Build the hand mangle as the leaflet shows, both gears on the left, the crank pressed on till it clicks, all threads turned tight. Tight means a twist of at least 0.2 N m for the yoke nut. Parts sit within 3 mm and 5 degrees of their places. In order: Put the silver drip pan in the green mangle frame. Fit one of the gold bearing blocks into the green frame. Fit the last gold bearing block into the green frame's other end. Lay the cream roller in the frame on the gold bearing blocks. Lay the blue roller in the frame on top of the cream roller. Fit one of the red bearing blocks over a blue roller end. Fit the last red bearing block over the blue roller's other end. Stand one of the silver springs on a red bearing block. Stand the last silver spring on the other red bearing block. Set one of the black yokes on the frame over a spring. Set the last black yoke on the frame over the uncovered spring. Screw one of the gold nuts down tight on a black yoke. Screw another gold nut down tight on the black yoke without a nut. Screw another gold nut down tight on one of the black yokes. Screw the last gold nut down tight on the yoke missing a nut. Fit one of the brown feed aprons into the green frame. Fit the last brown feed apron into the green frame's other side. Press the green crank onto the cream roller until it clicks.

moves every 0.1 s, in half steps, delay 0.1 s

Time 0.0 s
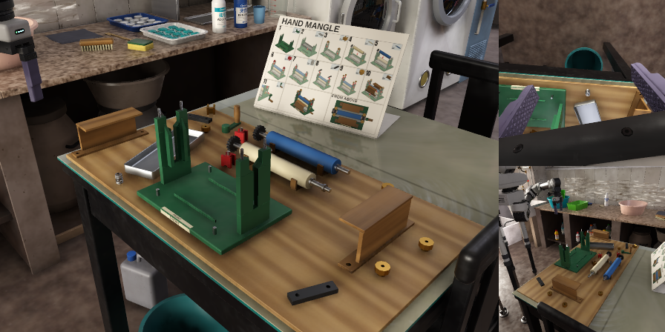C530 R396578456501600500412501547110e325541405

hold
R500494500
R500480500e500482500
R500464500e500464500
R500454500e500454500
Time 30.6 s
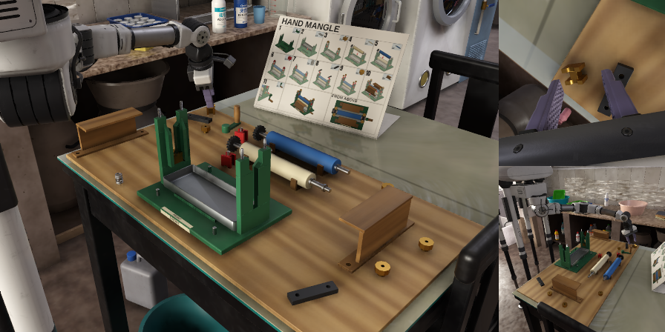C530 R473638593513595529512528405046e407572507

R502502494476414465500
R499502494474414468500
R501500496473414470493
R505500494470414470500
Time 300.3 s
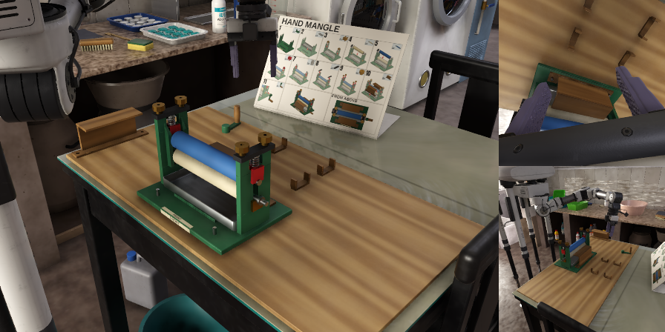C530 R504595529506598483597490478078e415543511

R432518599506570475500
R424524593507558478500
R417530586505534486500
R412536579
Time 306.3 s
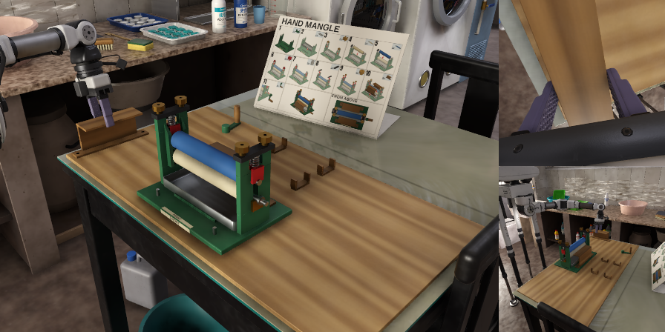C530 R407634541518596480565473428057e360570470

R501502498500500500490
hold
R500502500498500499500
hold
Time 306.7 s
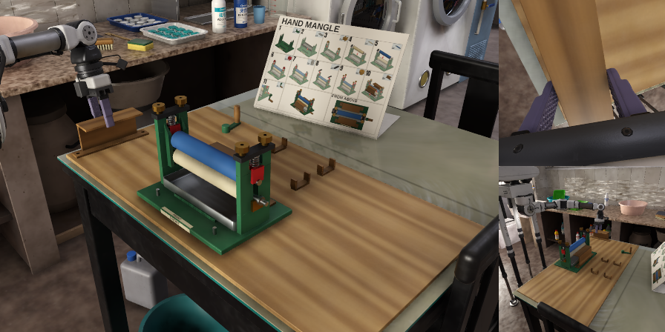C530 R407634541518597481565474428057e360570470

hold
hold
R504486495
R509470487
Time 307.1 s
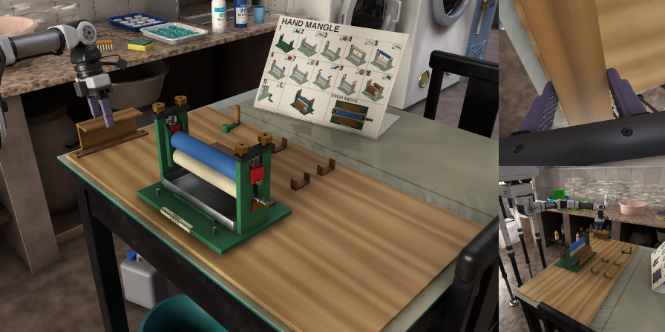C530 R407634541518596481565473428057e360570470

R526460462500498500490
R542460432499492502490
R552464409499474504490
R552466399500456507500
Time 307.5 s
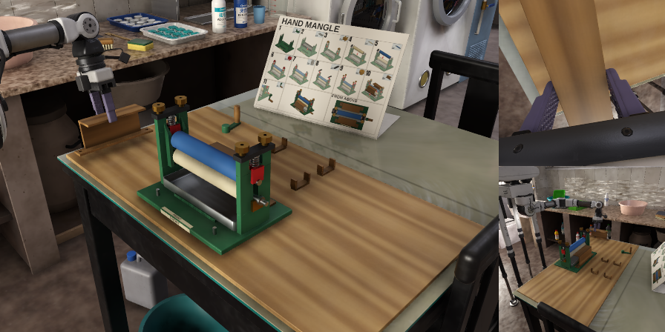C530 R412627533518597481567474430055e355567467

R550470395500444507500
R548472394500436507500
R548474391500430507500e465474467
R549474392502426507500
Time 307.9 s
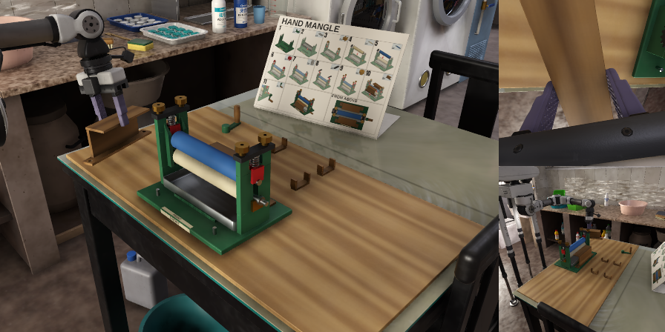C530 R423620512517598489589480460055e345561459

R553476395502424504500
R554482396502424501500
R559482399502424501500
R567484403503428500500
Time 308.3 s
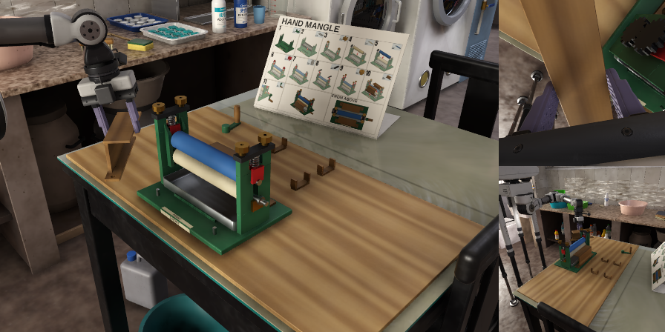C530 R434615490516599501598484512055e341554454

R575488408502434497500
R582494416502440497500
R590498425501454496500
R597504432501468496500e613478566
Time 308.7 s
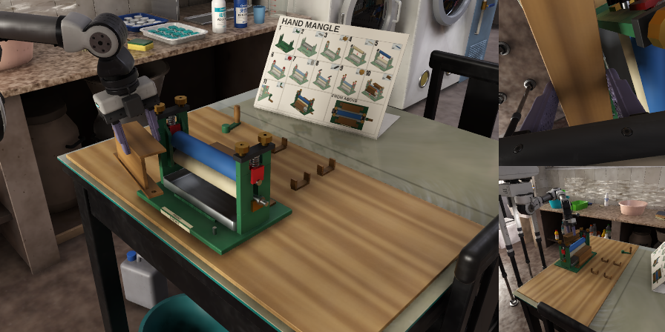C530 R449613471514598511580482557055e351546462

R595510445501484498500e619486560
R587516460500494500500
R557530480
R525544496
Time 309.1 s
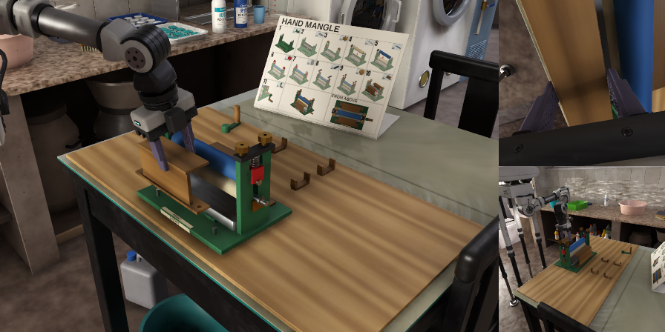C530 R469615459514598514571481568055e375544475

R508538506
R507526508
hold
R502504501
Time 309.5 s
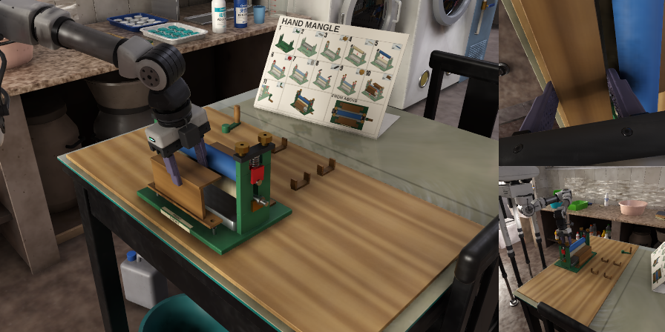C530 R473623459514598513571481568055e380548478

hold
hold
R502500501
R505502504
R504506505500498500500
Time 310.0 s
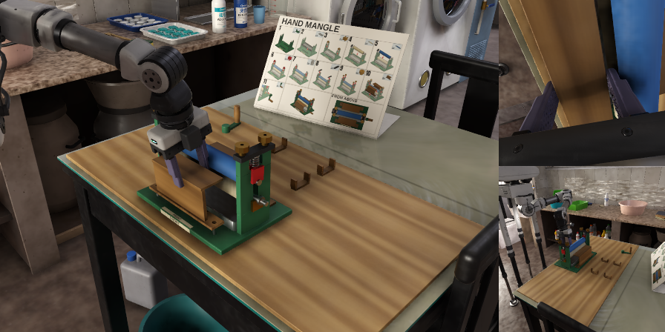C530 R474623460514598513571481568055e381548478

R500506503
R500504500
hold
R500502500500500500500
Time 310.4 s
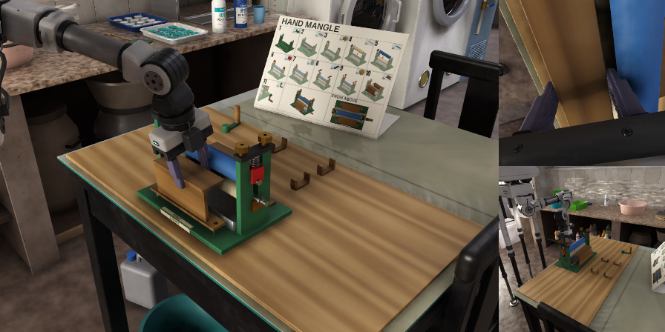C530 R474624460514598514570480568055e381549478

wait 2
R500504500
R500508500500498500500
R500512500
R500516500
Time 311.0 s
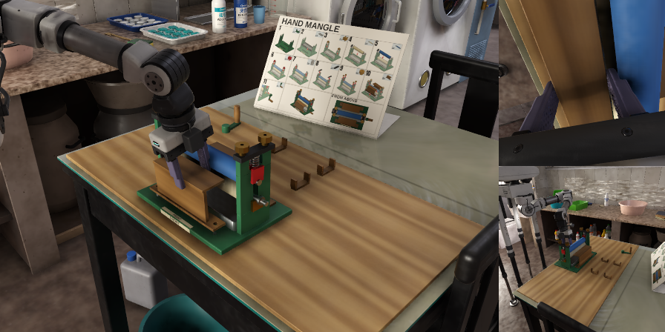C530 R474625460513598514570480568055e382549479

R500500500
hold
hold
hold
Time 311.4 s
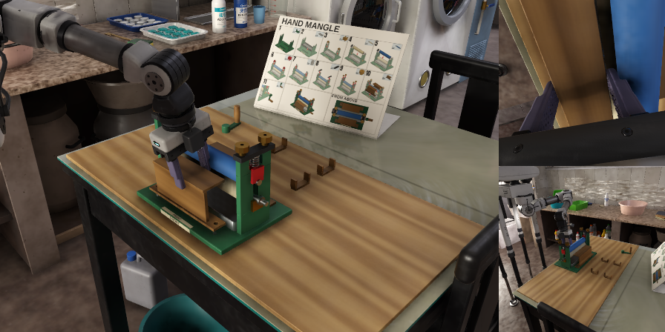C530 R474625460513598514570481569055e382549479

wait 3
R500498500
R502496501
R503496500498502499500
R503500500
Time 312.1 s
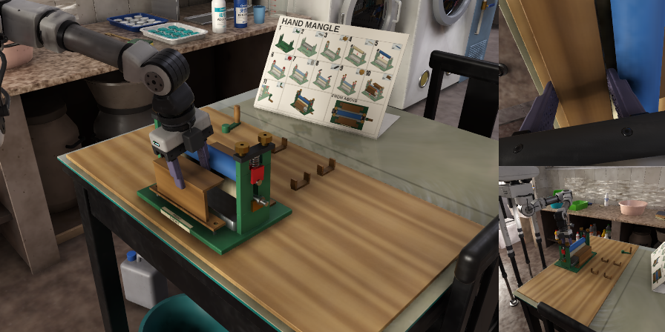C530 R474624460513598514570480569055e382548479

R502506501
R502510501
R500512500
R500500500500500500500
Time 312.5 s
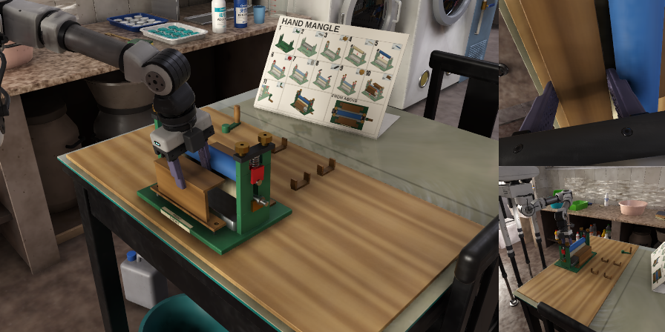C530 R475625460513598514570481569055e382549479

hold
hold
hold
hold
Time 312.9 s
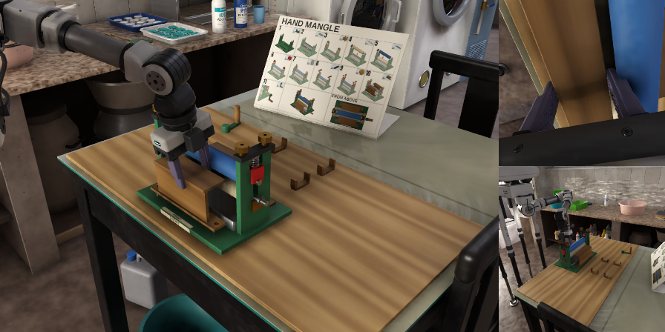C530 R475625460513598514570481569055e382549479

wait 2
R500498500
R500496500
R498496499
R495498496501498498500
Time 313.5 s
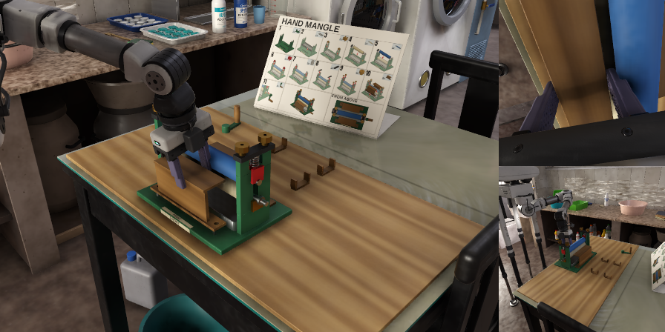C530 R475624460513598514570481569055e382549479

R497502498
R498508499500500500500
R500510500
R498514499
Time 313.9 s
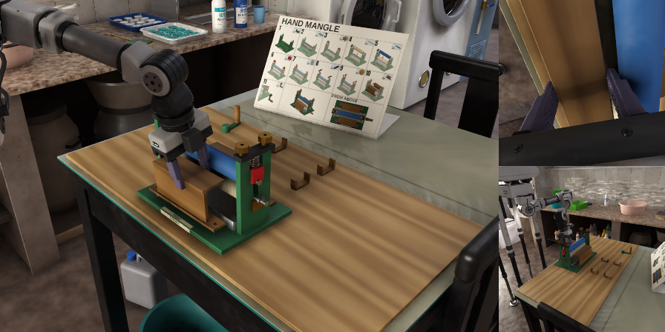C530 R474625460514598514570480569055e382549479

R500500500
hold
hold
hold
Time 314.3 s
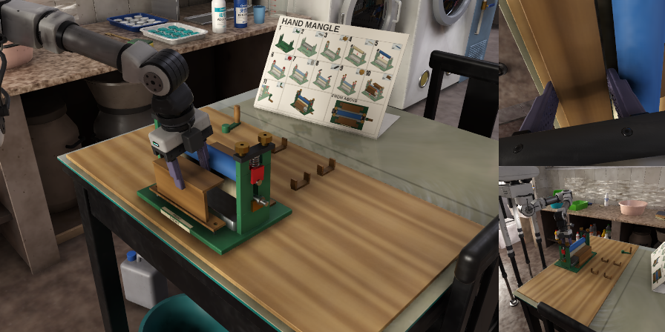C530 R474625460514598514570480569055e381549478

hold
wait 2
R498498499
hold
R500496503
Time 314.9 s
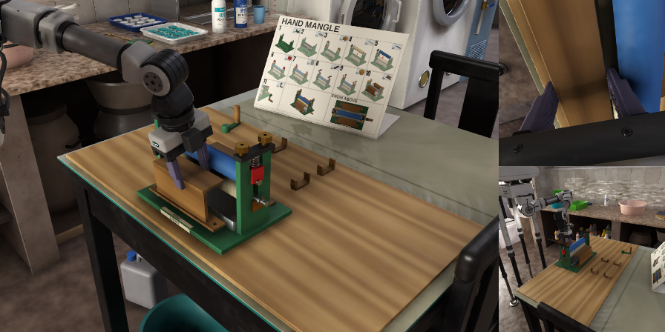C530 R474624460514598514570480569055e381549478

R505498506
R505502506
R503506502
R500508500
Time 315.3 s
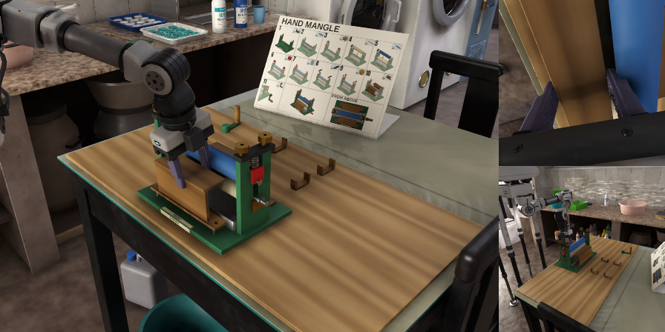C530 R475625460514598514570480569055e382549479

R500512500
R500516500
R500500500
hold
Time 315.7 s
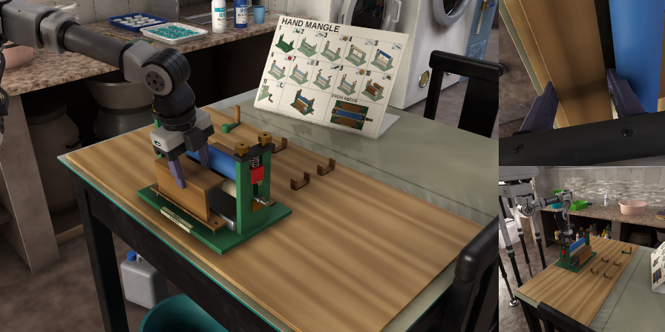C530 R475625460514598514570480569055e382549479

hold
hold
hold
hold
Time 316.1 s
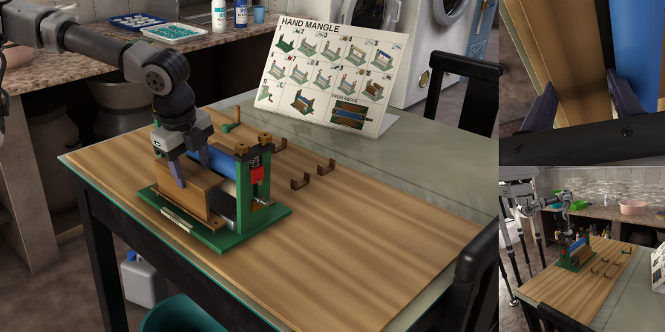C530 R475625460514598514570480569055e382549479

hold
R500498500
R500496500
R498496496
R496498495
R495500494
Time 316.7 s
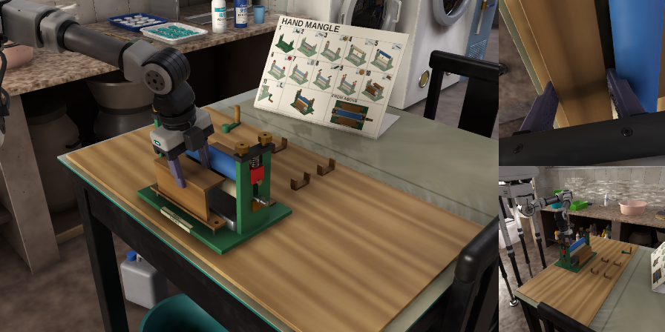C530 R474624460514598514570480569055e382549479

R495502496
R497506498
R500510500
R500512500
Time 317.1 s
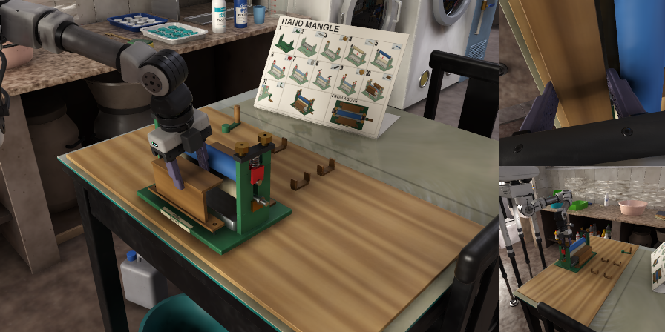C530 R474625459514598514570480569055e381549478

R500514500500500503500
R500500500500500500500
R501498498
R502498497500500500500
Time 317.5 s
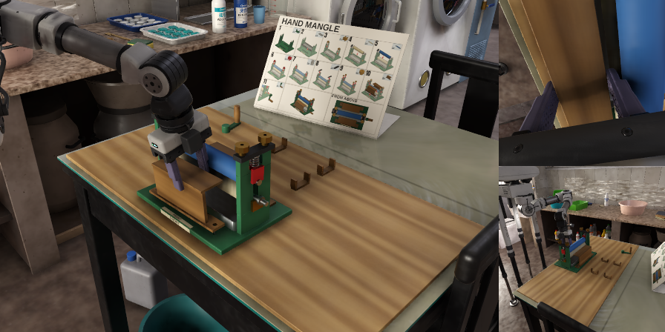C530 R473625460514598514570481569055e381549478

hold
hold
hold
R501498498500502500500
hold
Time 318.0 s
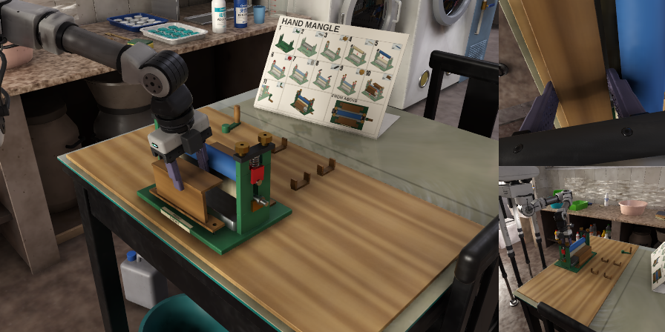C530 R473625460513598514570481569055e381549479

R502496497
R507496498
R510496497
R510500497
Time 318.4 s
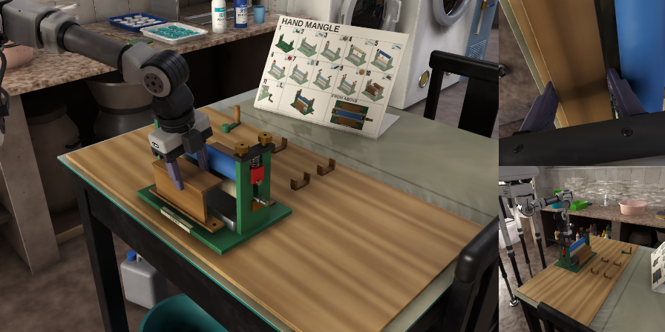C530 R474625460512598514570481569055e382549479

R507504498
R507508498
R507510498
R506510499
